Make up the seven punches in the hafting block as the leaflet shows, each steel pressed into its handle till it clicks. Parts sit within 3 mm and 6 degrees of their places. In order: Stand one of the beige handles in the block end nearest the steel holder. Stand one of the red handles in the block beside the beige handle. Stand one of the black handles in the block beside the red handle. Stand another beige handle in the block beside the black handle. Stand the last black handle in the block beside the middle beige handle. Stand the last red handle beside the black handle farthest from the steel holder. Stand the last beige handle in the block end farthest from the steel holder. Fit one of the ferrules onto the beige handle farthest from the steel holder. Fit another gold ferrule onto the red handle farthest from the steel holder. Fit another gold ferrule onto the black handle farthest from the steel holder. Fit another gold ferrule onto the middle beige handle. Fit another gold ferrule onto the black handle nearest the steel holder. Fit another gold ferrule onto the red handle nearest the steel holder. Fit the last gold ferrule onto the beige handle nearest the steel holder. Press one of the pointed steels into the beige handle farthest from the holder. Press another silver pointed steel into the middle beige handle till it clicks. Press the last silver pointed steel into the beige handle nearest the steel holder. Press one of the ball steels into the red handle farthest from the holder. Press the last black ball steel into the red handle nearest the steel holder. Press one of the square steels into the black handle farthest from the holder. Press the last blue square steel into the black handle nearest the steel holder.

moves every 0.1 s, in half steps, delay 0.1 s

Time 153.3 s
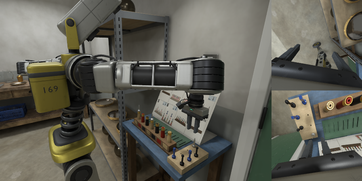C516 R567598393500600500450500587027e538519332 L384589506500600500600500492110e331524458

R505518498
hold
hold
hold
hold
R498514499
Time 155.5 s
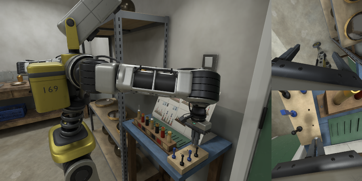C516 R568610392500600500450500587005e538524335 L384589506500600500600500492110e331524458

R472430505
R449430509
R430438512e492468477
R421446512e493470480
R418450513e495476487
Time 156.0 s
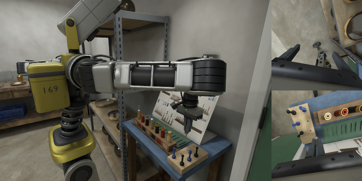C516 R553593395500600500450501587005e536516328 L384589506500600500600500492110e331524458

R423458513e497484492
R430468512e498486495
R453490508
R476512505
R492514503
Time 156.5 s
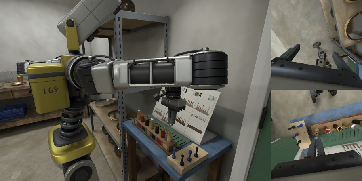C516 R538587397500600499450501587005e536514328 L384589506500600500600500492110e331525458

R497506501502500501500
R500502500
hold
hold
R499504497
R499508497
